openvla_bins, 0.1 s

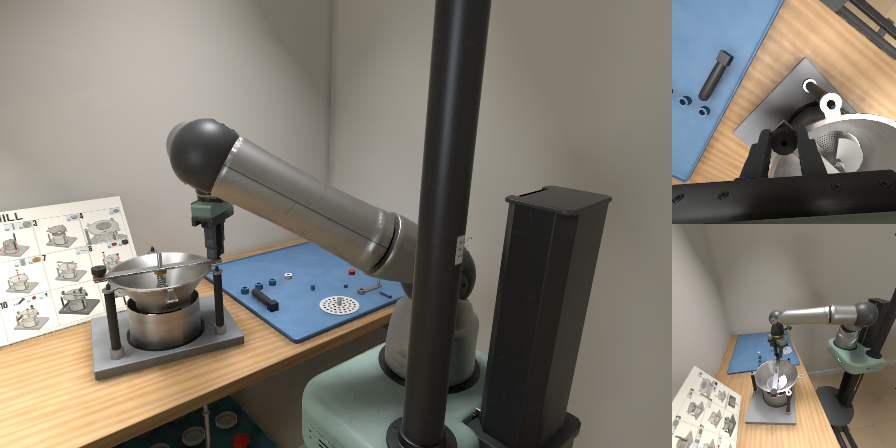R -273 61 1031, -2 96 29, -21 28 -94, 26. Base. Camera 567, 2 -96 -29

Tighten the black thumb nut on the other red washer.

128 128 128 128 128 128 96 128 128 128
